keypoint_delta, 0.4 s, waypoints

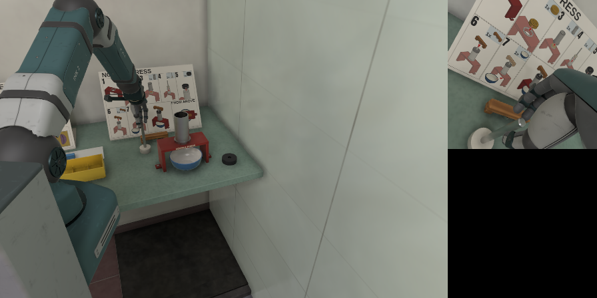R -319 566 1069, 0 100 0, 1 0 100, 29, tips 15 24 125, 21 68 126, 4 68 126. Base. Camera 1525, 1 54 84, 100 -2 0

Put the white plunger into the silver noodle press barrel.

R500502499500500506500500496t500503500i500499499m500498500 B500500500
